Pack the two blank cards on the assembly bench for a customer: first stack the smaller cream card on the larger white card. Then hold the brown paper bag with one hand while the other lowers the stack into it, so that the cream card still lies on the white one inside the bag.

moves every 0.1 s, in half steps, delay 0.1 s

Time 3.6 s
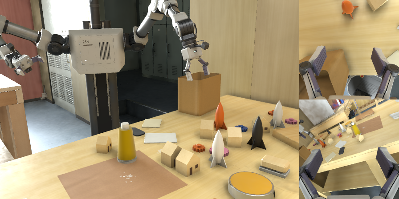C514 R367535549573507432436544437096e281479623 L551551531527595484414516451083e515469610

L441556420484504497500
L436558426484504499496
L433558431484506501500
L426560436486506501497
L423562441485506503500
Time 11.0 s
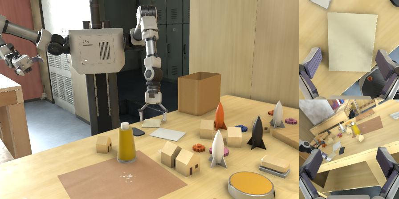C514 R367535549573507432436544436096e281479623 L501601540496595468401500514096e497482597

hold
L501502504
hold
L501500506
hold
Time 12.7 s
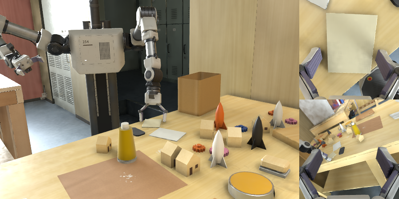C514 R367535549573507432436544436096e281478623 L500602539495595468401500514096e497483597

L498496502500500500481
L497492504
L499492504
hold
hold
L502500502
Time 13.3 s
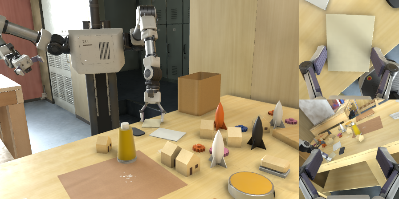C514 R366535549573507432436544436096e281478623 L500601540495595468401500514080e496482597

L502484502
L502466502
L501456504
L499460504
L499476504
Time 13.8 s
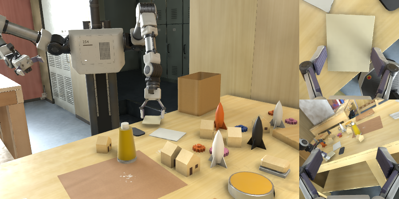C514 R367535549573507432436544436096e281478623 L500596539495595468401500514081e496477599

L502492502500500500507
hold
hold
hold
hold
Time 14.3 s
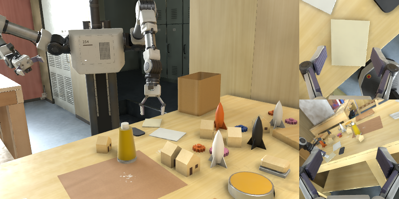C514 R367535549573507432436544436096e281478623 L500593539496595468401500514081e496475600

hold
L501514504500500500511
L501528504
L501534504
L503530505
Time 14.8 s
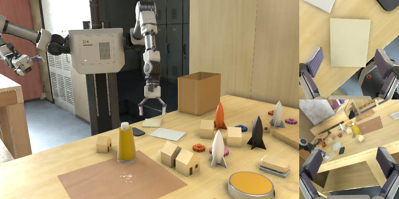C514 R367535549573507432436544436096e281478623 L500595540496595468401500514092e496477599

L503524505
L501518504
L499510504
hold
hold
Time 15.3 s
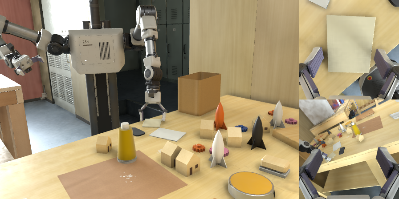C514 R367535549573507432436544436096e281479623 L500601540496595468401500514092e497482597

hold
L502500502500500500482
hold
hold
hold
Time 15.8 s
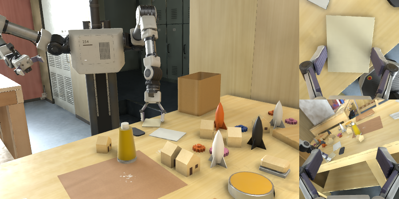C514 R366535549573507432436544436096e281478623 L500601540496595468401500515080e497481597

hold
hold
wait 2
L502492502
L502480502
L499468504
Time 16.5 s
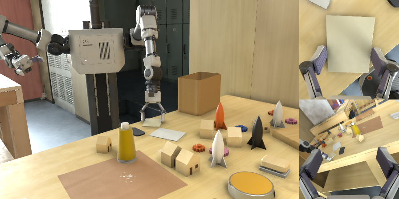C514 R367535549573507432436544436096e281478623 L501600540496595468401500514080e497481597

L499462504
L501468504
L502478502
L502488502
hold
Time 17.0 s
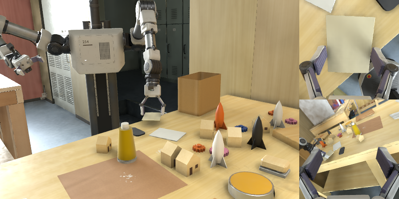C514 R367535549573507432436544436096e281479623 L500593540496595468401501514080e496475600

hold
hold
L502496498498494502500
L506494491498486502500
L507490481500476500500
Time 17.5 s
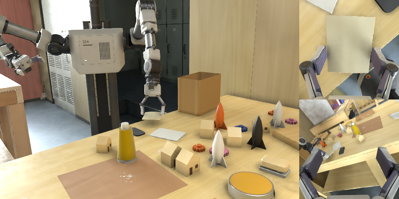C514 R367535549573507432436544436096e281479623 L501592539496594467401500511080e496475600

L509490475500468500500
L511488472498464500500
L511490472498462500500
L511492472500462500500
L514492470500462500500
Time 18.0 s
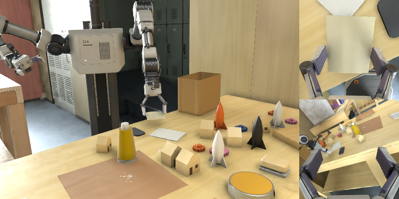C514 R367535549573507432436544436096e281478623 L503590532506594468402500482080e493476599

L513494472500462500500
L511496472498462500500
L511500472498462500500
L512500470498462500500
L511504472500462500500
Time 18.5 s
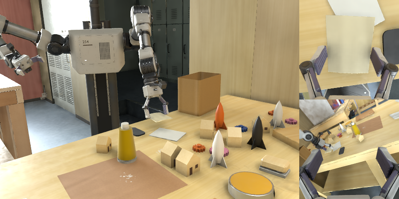C514 R367535549573507432436544436096e281478623 L506589524516595472413500451080e489482596

L511504472500462500500
L511506472498462500500
L511508472498462500500
L511510474498466500500
L511510475498468500500
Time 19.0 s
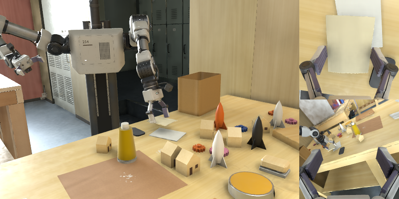C514 R367535549573507432436544436096e281478623 L509591516525595479435501424080e488492592

L507508483498476500500
L504506489500484500500
L503502496500492500500
hold
hold
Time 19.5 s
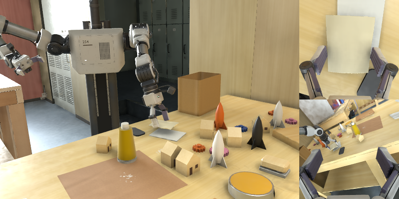C514 R367535549573507432436544436096e281479623 L510593512528594483448501414080e487502590

hold
hold
L502496502
hold
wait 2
L508508487
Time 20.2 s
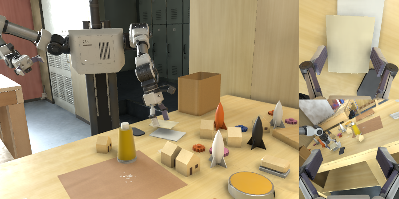C514 R367535549573507432436544436096e281478623 L510593512528594483448500415080e487502590

L511518474
L514528468
L511530472
L507526485
L502518498
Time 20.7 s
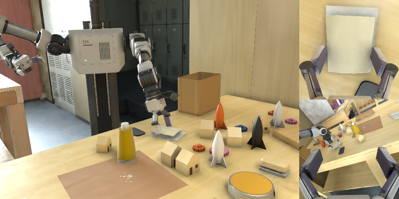C514 R367535548573507432436544436096e281478623 L512598505528595484448501414080e489519589

L501506504
L501500506498500502516
hold
L501500506
L501498506500500500500
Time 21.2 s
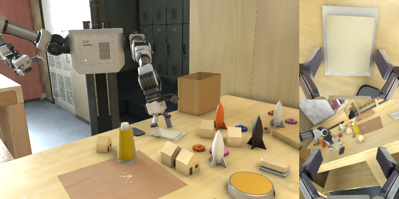C514 R367535549573507432436544436096e281479623 L513600504528595483448500415096e489525589

hold
hold
hold
hold
L508500501496500491500
L514502499491500484500
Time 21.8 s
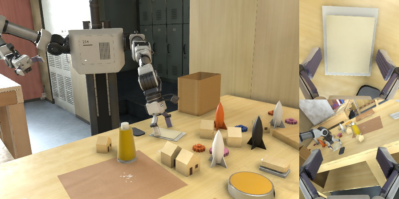C514 R367535549573507432436544436096e281479623 L513600504528594483448500415096e489525589

L514506499491500484500
L510506502492500490500
L506504503495500495500
hold
hold
